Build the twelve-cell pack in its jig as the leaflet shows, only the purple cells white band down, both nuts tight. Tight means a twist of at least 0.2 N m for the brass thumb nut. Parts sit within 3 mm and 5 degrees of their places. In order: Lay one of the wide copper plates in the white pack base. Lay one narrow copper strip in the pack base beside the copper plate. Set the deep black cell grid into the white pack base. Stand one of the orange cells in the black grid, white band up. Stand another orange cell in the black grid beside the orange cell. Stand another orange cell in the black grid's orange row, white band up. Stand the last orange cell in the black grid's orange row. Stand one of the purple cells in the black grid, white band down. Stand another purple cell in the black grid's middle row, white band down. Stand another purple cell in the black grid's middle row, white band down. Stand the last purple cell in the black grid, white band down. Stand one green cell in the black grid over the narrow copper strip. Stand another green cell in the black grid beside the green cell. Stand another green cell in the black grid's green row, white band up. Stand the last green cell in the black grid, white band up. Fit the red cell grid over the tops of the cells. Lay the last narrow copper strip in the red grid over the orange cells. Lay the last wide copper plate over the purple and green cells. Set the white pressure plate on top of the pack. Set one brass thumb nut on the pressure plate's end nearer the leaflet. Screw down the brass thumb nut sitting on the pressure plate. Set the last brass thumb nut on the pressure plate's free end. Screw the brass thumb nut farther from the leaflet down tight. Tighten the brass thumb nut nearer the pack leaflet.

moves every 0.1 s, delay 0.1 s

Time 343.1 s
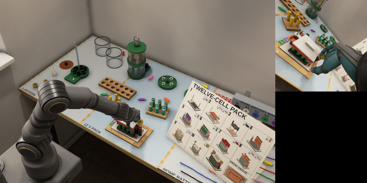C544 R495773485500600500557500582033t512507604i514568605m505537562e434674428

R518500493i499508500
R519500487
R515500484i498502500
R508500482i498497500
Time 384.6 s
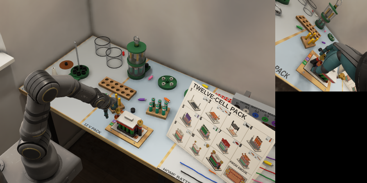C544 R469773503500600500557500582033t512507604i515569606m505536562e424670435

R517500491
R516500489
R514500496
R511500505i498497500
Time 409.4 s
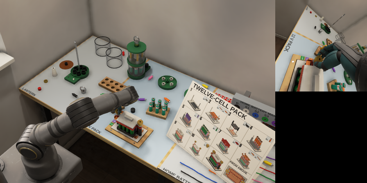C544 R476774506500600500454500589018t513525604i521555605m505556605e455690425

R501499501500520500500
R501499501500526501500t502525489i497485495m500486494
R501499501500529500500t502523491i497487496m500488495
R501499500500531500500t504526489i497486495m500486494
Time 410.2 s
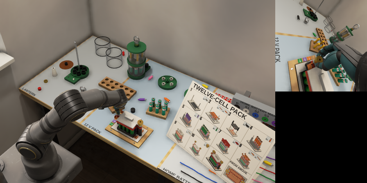C544 R476774506500600500506500600016t507526604i521553605m507556605e444680427

R503499500500507500500
Rt511526489
hold
hold
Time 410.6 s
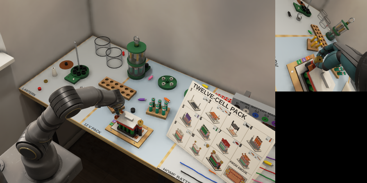C544 R476774506499600500514500599016t508526604i521553605m506556605e443679427

R502499501500504499500t511527488
R502499501500507499500
R502499501500509500500
R502499501500509500500
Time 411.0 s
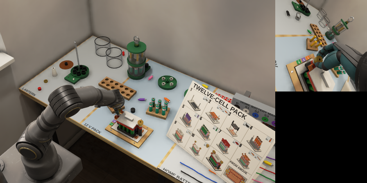C544 R476774506500600500517500599017t510525604i522553605m506556605e442678428

R502499500500507500500
Rt511527488i496487495
hold
hold
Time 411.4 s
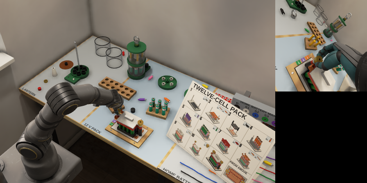C544 R476774506500600500525500597017t510525604i521554605m506556605e440677429

R501499501500504500500
R501499501500506500500
R501499501500509500500
R502499500500509500500
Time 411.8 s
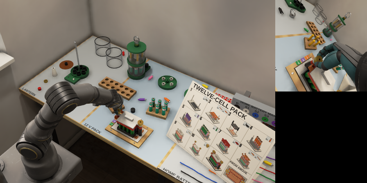C544 R476774506500600500527500596017t512525604i520554605m506556605e439677430

R502499500500507500500
hold
hold
Rt510527488
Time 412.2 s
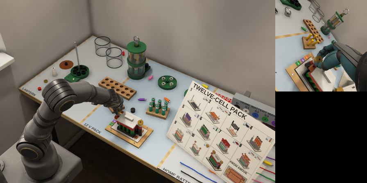C544 R476774506500600500534500594017t512525604i520554605m506556605e437676431

R501499501500501500500
hold
hold
hold
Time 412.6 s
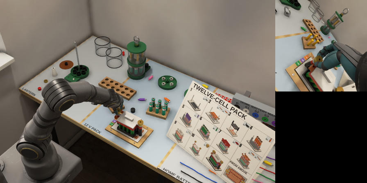C544 R476774506500600500535500594017t512525604i520554605m506556605e437675431

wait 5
R502499500500503500500
R502499500500505500500t511527487m499485493
R502499500500506500500
R501499500500506500500
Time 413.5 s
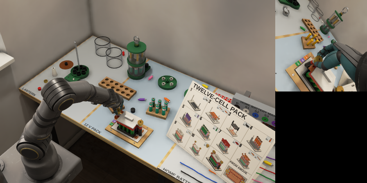C544 R476774506500600500537500593017t513525604i520554605m506555605e436675432

R501499500500505500500
hold
hold
hold
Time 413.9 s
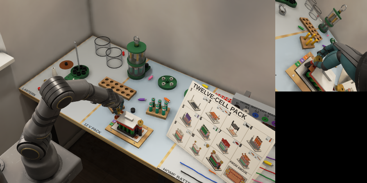C544 R476774506500600500541500591017t514525604i520554605m506555605e435675433

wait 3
Rt508527488
hold
hold
Rt505516495i498492498m499492497
Rt500502500i500499500m500499500
Rt500499500i500501500m500501500
Rt501499500i500502500m500501500
Rt501499500i500502500m500502500
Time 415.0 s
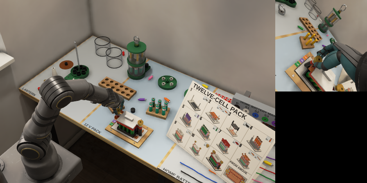C544 R476774506500600500541500591021t513522605i521556605m506556605e435674433

Rt501498500i500502500m500503500
Rt500494500i499505500m500505500
hold
Rt499497500i499503500m499502500
hold
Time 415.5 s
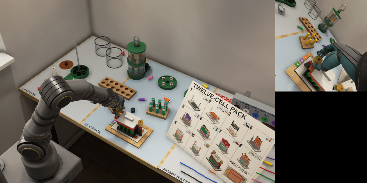C544 R476774506500600500542500591030t514518605i520561605m506561605e435674433

hold
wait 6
R503488498500498500500
R506477496500495500500
R511477493500489500500
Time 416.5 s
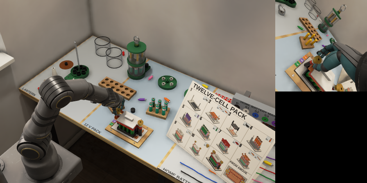C544 R477772506500600500541500591032t513517605i520562605m505561605e434674433

R514484491500482500500
R516493490500478500500
R517497489500476500500
R516499489500475500500
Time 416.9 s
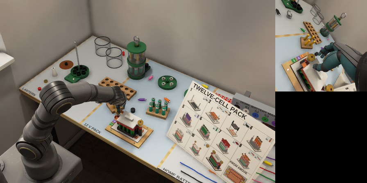C544 R481767503500600500521500598032t513517605i520562605m505561605e438676426

R516500489500475500500
R516500489500475500500
R516500489500475500500
R516500489500475500500
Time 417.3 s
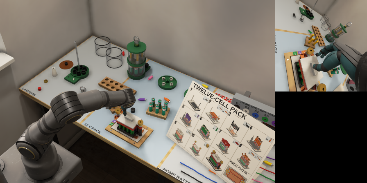C544 R486767500500600500497500600032t513517605i520562605m505561605e444680423

R516500489500475500500
R515500490500475500500
R515500490500475500500
R515500490500475500500
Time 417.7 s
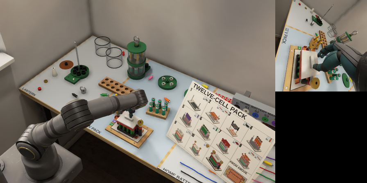C544 R491767496500600500470500595032t513517605i520562605m505561605e451687421

R516500489500475500500
R516501489500476500500
R516501489499476500500
R515501489499476500500
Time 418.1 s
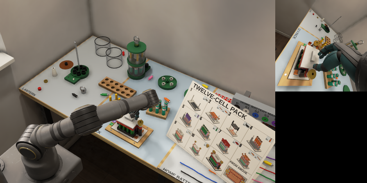C544 R495767493500600501445500584032t513517605i520562605m505561605e457694422

R515501489499476500500
R515504489500479500500
R515508490500484500500
R511507493
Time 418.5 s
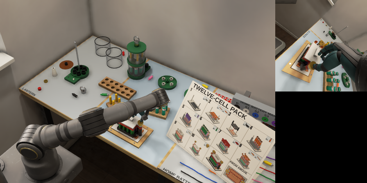C544 R501768489500600500425500566032t513517605i520562605m505561605e463703426

R506505496500495500500
hold
hold
hold
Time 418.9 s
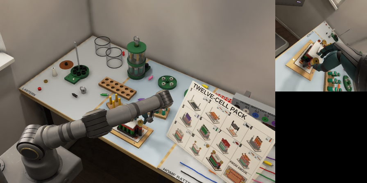C544 R502770488500600500422500563032t513517605i520562605m505561605e464705427

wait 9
R501504501
R501508501
R501512501499500500500
R501512501
R500509501
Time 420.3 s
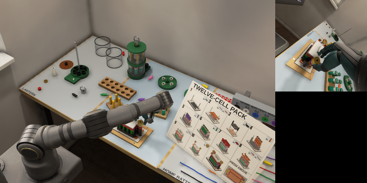C544 R503771488500600500422500563032t513517605i520562605m505561605e465706428

hold
hold
R500500500
hold
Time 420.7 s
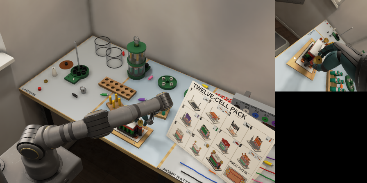C544 R503774488500600500422500563032t513517605i520562605m505561605e465707428

hold
Rt500506500i500495500m500495500
hold
Ri500495500m500495500
Rt500505500i500494500m500495500
Rt500499500i500494500m500495500
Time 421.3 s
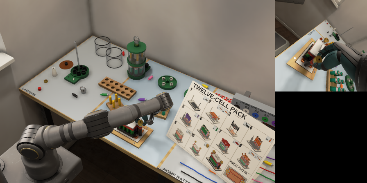C544 R503774488500600500422500563022t513522605i520556606m505556605e465707428

Rt500501500i500499500m500499500
Rt501513497i499495498m500496498
Rt502525491i499490496m499491495
Rt503530487i498486495m499487494
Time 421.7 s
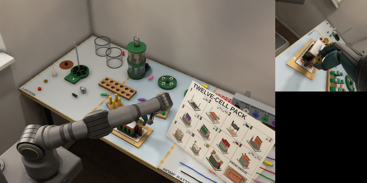C544 R503774488500600500422500563019t513523605i520555605m505555605e465707428

Rt503528488i498486495
Rt504528489i497484495m500487495
R499499500501502500500t503521493i498487496m500491497
R500499500500507500500t503520493i498488496m500492497
R500499501500513500500
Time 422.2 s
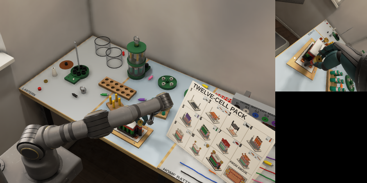C544 R503774488500600500423500564018t512524604i520555605m505554605e465706427

R500500501500517500500
R500500501500519500500
R500500501500519500500t505523491i498487496m500490496
R500499501500517500500t506526489i498486495m500489495
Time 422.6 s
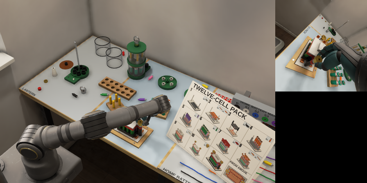C544 R503774488500600500435500576017t511524604i520554605m505553605e464704425

R500499501500512500500t507529488i497485495m500488495
hold
R500500500500503500500
hold
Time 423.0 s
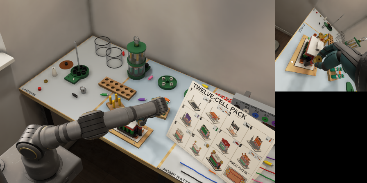C544 R503774488500600500445500583017t511524604i520554605m506553605e462701422

hold
hold
R500499501500507500500
R501499501500513500500
R501499501500518500500
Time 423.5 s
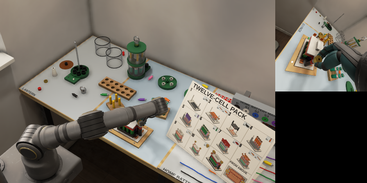C544 R503774488500600500446500584017t511524604i519555605m506553605e462701422

R500500501500519500500
R500500501500519500500
R500500501500517500500
R500500501500512500500t507529487i498484494
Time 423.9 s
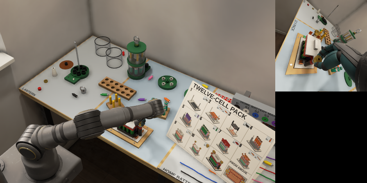C544 R503774488500600500463500593017t512524604i519555605m506553605e459697420

R500500501500507500500
hold
hold
hold
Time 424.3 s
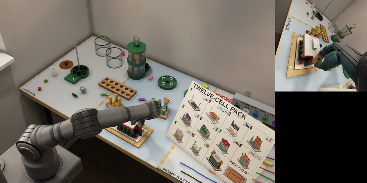C544 R503774488500600500474500596017t512524604i520554605m506553605e458695419

R500500501500507500500
R501500501500514500500
R500499501500521500500
R500499501500525500500
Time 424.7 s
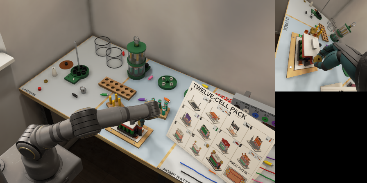C544 R503774488500600500479500598017t513524604i520554605m506553605e457694419

R500500501500527500500
R500500501500529500500
R500500502500529500500
R500499502500528500500
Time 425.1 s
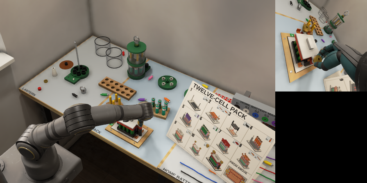C544 R503774488500600500510500599017t513524604i520554605m506552605e451687419

R500499502500520500500
hold
R501500502500505500500
hold
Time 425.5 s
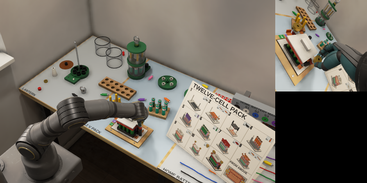C544 R503774488500600500530500595017t512523604i520554605m506552605e448684421

Rt508529487
hold
R501499502500504500500
R501499501500510500500
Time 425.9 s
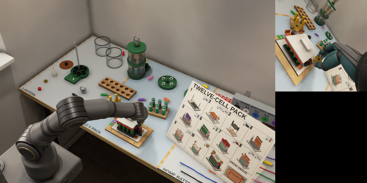C544 R503774488500600500532500595017t513523604i520554605m506552604e448684421

R501499501500516500500
R501500501500520500500
R501499502500518500500
R501499502500513499500
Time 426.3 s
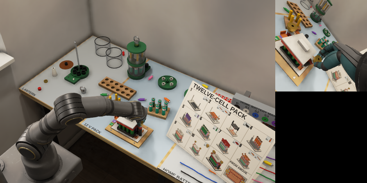C544 R503774488499600500547500588017t514523604i520554605m506552604e444680424

hold
hold
hold
hold
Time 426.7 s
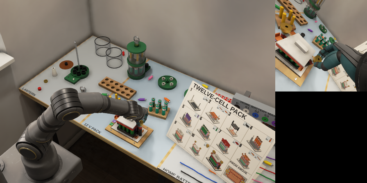C544 R503774488500600500554500584017t514523604i520554605m506552604e443679425

R501500501500506500500
R501500501500513500500
R501500501500519500500
R501500501500521500500
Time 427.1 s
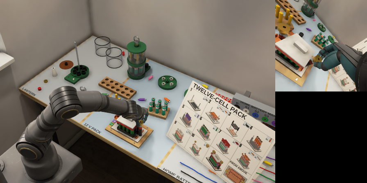C544 R503774488500600500560500580017t514523604i520554605m506552604e442679427

R501499501500516500500
hold
hold
hold
